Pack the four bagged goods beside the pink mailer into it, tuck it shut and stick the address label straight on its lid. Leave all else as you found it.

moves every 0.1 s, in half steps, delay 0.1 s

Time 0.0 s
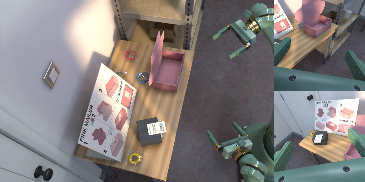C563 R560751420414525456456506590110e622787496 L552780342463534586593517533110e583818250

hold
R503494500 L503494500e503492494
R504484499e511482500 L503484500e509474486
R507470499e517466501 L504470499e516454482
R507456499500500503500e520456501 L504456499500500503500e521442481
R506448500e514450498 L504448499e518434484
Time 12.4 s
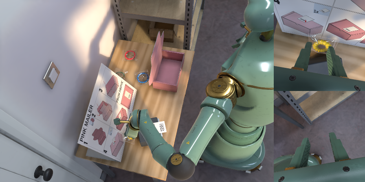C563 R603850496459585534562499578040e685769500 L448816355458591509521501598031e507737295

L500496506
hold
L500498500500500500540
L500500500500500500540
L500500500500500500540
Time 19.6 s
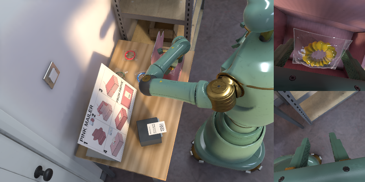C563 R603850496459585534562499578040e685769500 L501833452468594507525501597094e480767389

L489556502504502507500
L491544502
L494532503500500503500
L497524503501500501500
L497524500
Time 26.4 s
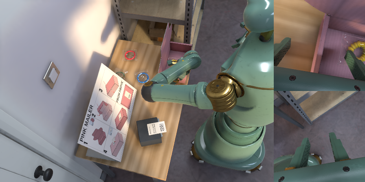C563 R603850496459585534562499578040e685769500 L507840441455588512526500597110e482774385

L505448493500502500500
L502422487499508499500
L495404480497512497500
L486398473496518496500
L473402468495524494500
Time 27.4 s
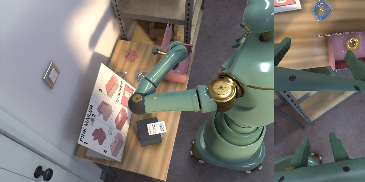C563 R603850496458585534562499578040e685769500 L493800429470594519557502582110e472751360

L401490499496540487500
L406516519502544490500
L415538538506544495500
L434560555508544500500
L453574565514544506500
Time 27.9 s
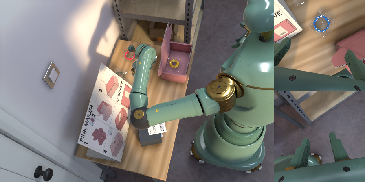C563 R603850496459585534562499578040e685769500 L469803433488596526584496555110e473754346

L473582565516544512500
L488586563518540513500
L498576551515530513500
L503560533512520510500
L504534516
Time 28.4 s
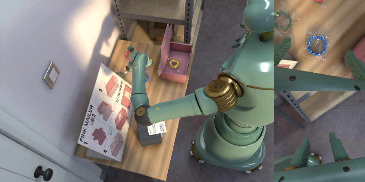C563 R603850496459585534562499578040e685769500 L463824448491591541597499523110e476768354

L505512506503504503500
L504502502
hold
L501504501
L503522503
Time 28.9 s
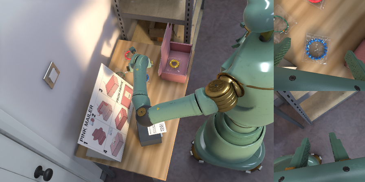C563 R603850496459585534562499578040e685769500 L463827449491590543598500520110e477770354

L501544504500502500500
L501564504
L501574507500502500500
L501566507
L503554506
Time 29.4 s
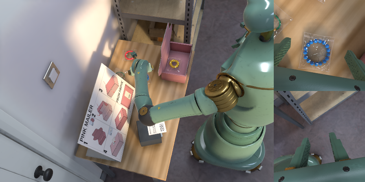C563 R603850496459585534562499578040e685769500 L463841451492590542598500519110e479776357

L500544503
L500536503
L501524501
L501514501
hold
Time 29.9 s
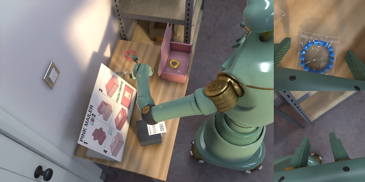C563 R603850496459585534562499578040e685769500 L463851451492590542598500519110e482781360

hold
hold
hold
L500498497500502500460
L500500497500502500460
L500500500500500500460
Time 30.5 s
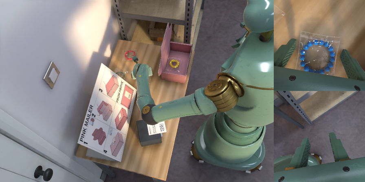C563 R603850496459585534562499578040e685769500 L463851451492590543598500518081e482781360

L500500500500498500490
L500496500500500500490
L500476497500500500490
L502450496501496499500
L505422490500492497500
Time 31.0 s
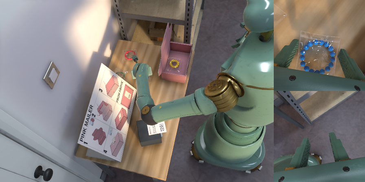C563 R603850496459585534562499578040e685769500 L463848451492590543598500519081e481781360

L506404483497490494500
L508396476496488493500
L511396474498486491500
L515398472496484493500
L517398471496482493500
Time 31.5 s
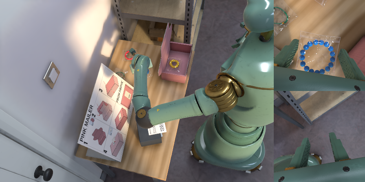C563 R603850496459585534562499578040e685769500 L465823446491591541595496530081e477770352

L520400471495480494500
L523400468495480494500
L530402467493480495500
L535404467493478495500
L545410469492476497500
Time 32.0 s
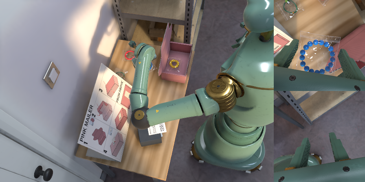C563 R603850496459585534562499578040e685769500 L472796438488593536588493547081e474757347

L552416471490474501500
L566426477490474504500
L578440488490472507500
L589468505490470509500
L593498521492468512500
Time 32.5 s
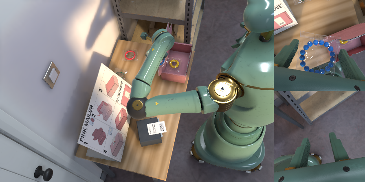C563 R603850495459585534562499578040e685769500 L488777433477594526574499568081e472742352

L585526533495470513500
L572546543500474511500
L559562549502474509500
L549572553505476506500
L539578557506478503500
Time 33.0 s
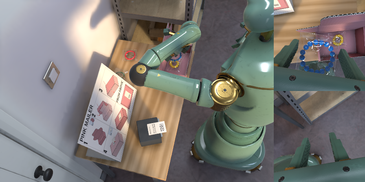C563 R603850496459585534562499578040e685769500 L508788443463591516553507584081e475733383

L529582558507478502500
L522586556507478502500
L515588554507480502500
L509588554507480499500
L502588552509482498500
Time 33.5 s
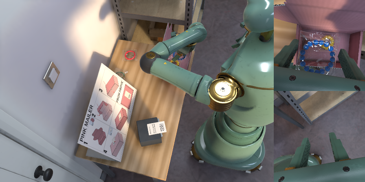C563 R603850496459585534562499578040e685769500 L514811458457590512535504594081e484745404

L498576540507486496500
L496558528506490497500
L497532514
hold
hold
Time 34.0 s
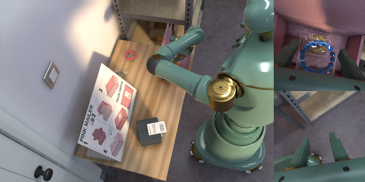C563 R603850496459585534562499578040e685769500 L513826466457590511526500597081e490758409

hold
L496522501
L494544503
L493558501
L490560501
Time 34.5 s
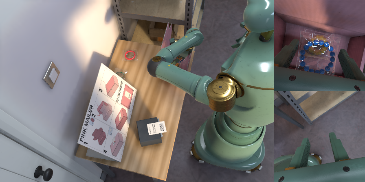C563 R603850496459585534562499578040e685769500 L512832467458590511526500597081e490761408

L493552501
L496538501
L497530500
L497526500500502500500
hold
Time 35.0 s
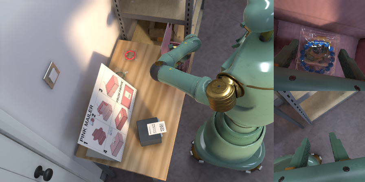C563 R603850496459585534562499578040e685769500 L511843467458590511526500597081e493770407

L500504500
hold
hold
L501498499500500500529
hold
hold
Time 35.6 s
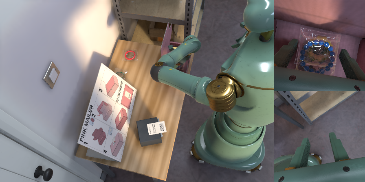C563 R603850496459585534562499578040e685769500 L511845467458590511526500596085e493771407

hold
L500496500
L503474497
L506446495
L507418490
L509398486
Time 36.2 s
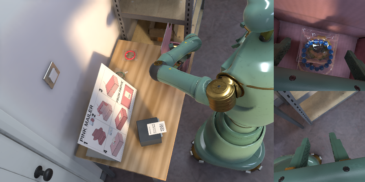C563 R603850496459585534562499578040e685769500 L511841467458590511526500596110e492767407

L509388483
L505386482500498500500
L498386483e481420491
L492386483500500500500
L485386484
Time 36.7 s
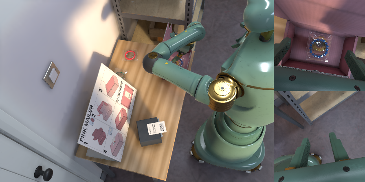C563 R603850496459585534562499578040e685769500 L513811463458590512526499597110e486748406

L479388486501498501500
L467392487
L451400488499498501500
L427424491e479472451
L408454495497496500500
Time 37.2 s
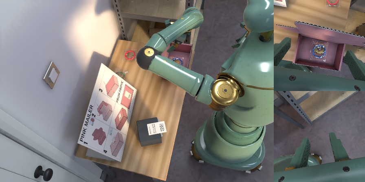C563 R603850496459585534562499578040e685769500 L507785459457589513526498597110e482728398

L397496497
L395530499499496501500
L402556497500496503500
L410568496
L413574494500498503500
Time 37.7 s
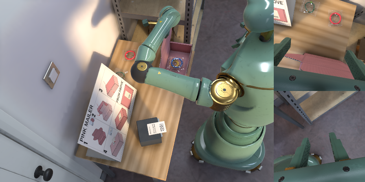C563 R603850496459585534562499578040e685769500 L480783458457590510523500597110e476736386

L414576495500496503500
L417578495
L417580492503498503500
L417580490503498503500
L418578488503498503500
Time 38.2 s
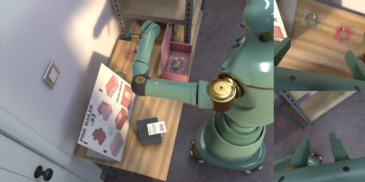C563 R603850496459585534562499578040e685769500 L457803456456589508520501598110e474752380

L417576490503498503500
L420574490503498503500
L432564492
L452548495
L476526498
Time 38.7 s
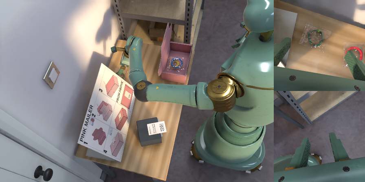C563 R603850496459585534562499578040e685769500 L436823453455589508518501598110e476762379

L493508498501500501500
L500500500
hold
hold
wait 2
L503498500
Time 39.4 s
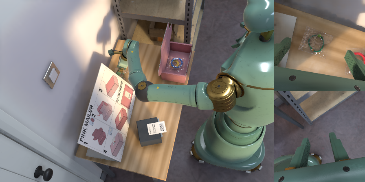C563 R603850496459585534562499578040e685769500 L433826453454588508518500598110e477764380

hold
hold
hold
L492522500
L483548502
L477568505
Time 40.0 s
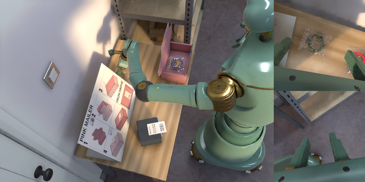C563 R603850496459585534562499578040e685769500 L432828453454588508518500598110e477764381

L474574505
L476566503501502501500
L481554503
L486542502
L489536502
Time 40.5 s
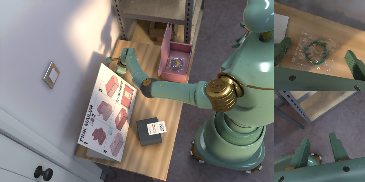C563 R603850496459585534562499578040e685769500 L426845454454589508518500598110e483772389

L493526501
L499514501
L501504501
hold
hold
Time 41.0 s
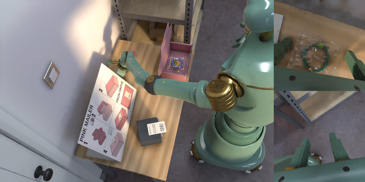C563 R603850496459585534562499578040e685769500 L425851454454588509519500598110e486775393

hold
hold
hold
L499498499
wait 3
L500500500500500500460
L500500500500500500460
L500498500500500500460
L501506499500500500460
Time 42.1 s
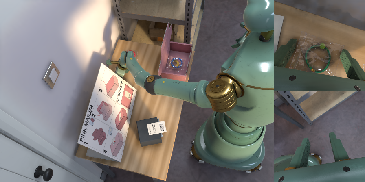C563 R603850496459584534562499578040e685769500 L424850454454588509519500598083e486775393

L504512502499500499460
L504514504499500499460
L504512504499502499460
L506512503499502499460
hold
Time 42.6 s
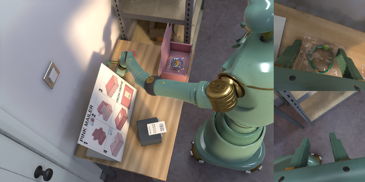C563 R603850495458584534562499578040e685769500 L424849453453588509518499598072e485774392

hold
hold
L506514503497500497460
L504516504497500497460
L505516506497502500460
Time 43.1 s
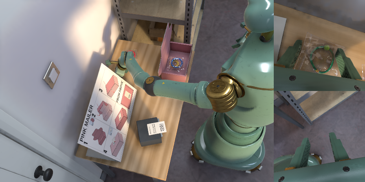C563 R603850495458584534562499578040e685769500 L424849453453588510518499598068e485774392

L507514505497502500460
L506516503
hold
hold
hold
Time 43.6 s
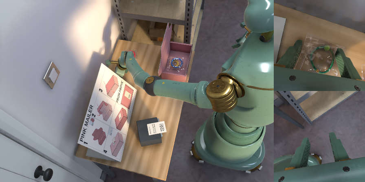C563 R603850495458584534562499578040e685769500 L424849454453588510518499598067e485774392

hold
hold
hold
hold
hold
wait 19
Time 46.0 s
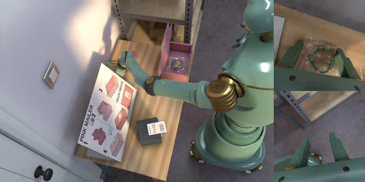C563 R603850495458584534562499578040e685769500 L424849454453588510518498598066e485774392

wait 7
L507502499
L508480500
L515450505496502498460e478472479
L522416507499502499469e469456469
L535398506499502499500
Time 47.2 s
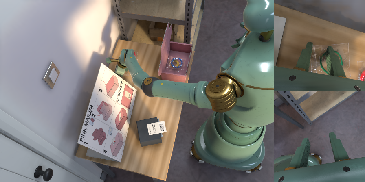C563 R603850496459585534562499578040e685769500 L425844455454588509519500598024e483772389

L542396505499502499500
L548402508
L553404508499502499500
L559406505499502499500
L564410504499502499500
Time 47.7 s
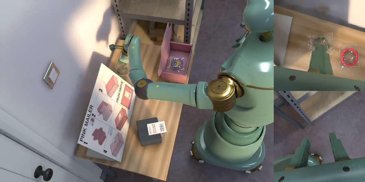C563 R603850496459585534562499578040e685769500 L437818457454588510521500598000e476760381

L566414504499502499500
L572416504499502499500
L575418502
L579420500499502499500e498444513
L584426499
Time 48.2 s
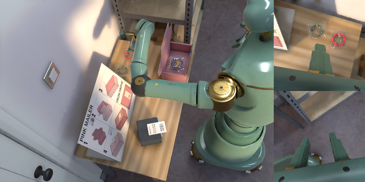C563 R603850496459585534562499578040e685769500 L453797458455588511523499597000e474750380

L585430498497502500500
L589436497497502500500
L595442497
L601452497499502499500
L604464494
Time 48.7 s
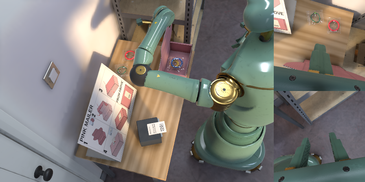C563 R603850496459585534562499578040e685769500 L475779458455588512524500597000e475734385

L606484494
L606508497497500500500
L595538502497502500500
L578568507
L556590511
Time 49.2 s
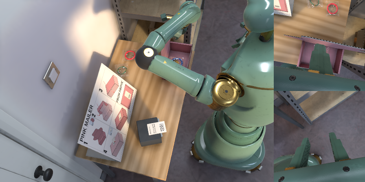C563 R603850496459585534562499578040e685769500 L504776458455588512526500597000e483723397

L535600514e514568542
L519604518e509584530
L509606519e506590521
L501606518503500500500e507590513
L492606521e510590505
